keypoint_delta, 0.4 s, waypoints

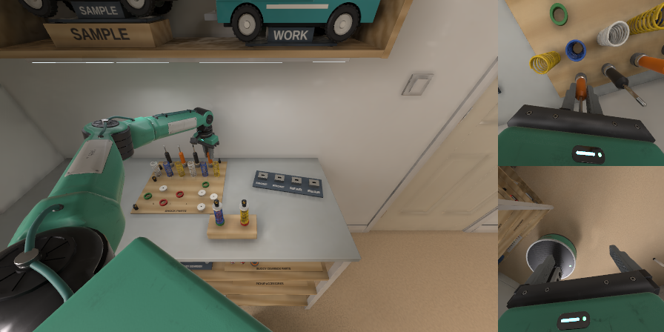R 551 514 6, 0 100 0, 86 0 -51, 110. L -199 580 734, 0 100 -1, -86 0 51, 20. Base. Head 31 41. Camera 659, 0 66 75, 100 0 0

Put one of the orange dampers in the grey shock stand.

R500500500500500500500500500 L500485500518501490483501510 B500500500 E499500
